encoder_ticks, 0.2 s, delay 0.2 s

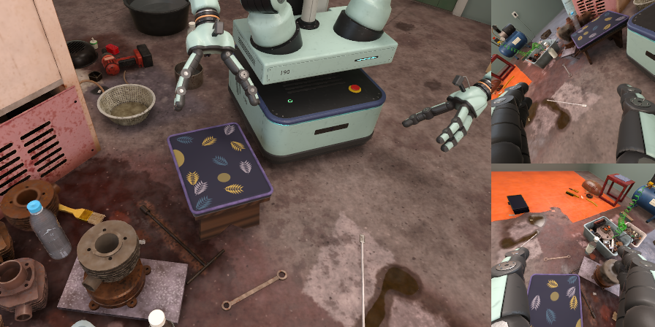R joints 48 -9 1 145 111 26 -82, 450 -488 546, 78 -12 -62, -5 -99 12, 152, tips 0 -92 177, 15 90 178, -15 90 178. L joints 24 45 11 110 32 51 -92, 559 102 387, 6 -84 -53, -90 19 -40, 152, tips 0 92 177, 15 -91 178, -15 -91 178. Torso joints 8. Camera 1142 -688 1090, -64 26 -73, 33 94 4
2590,1948,2063,3695,3307,2347,1117,152,0,-92,177,15,90,178,-15,90,178,2322,2555,2175,3295,2416,2624,999,152,0,92,177,15,-91,178,-15,-91,178,8

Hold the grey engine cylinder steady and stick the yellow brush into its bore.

2623,2001,2046,3685,3365,2387,1021,141,0,-81,177,15,79,178,-15,79,178,2322,2555,2175,3295,2416,2624,999,152,0,92,177,15,-91,178,-15,-91,178,8
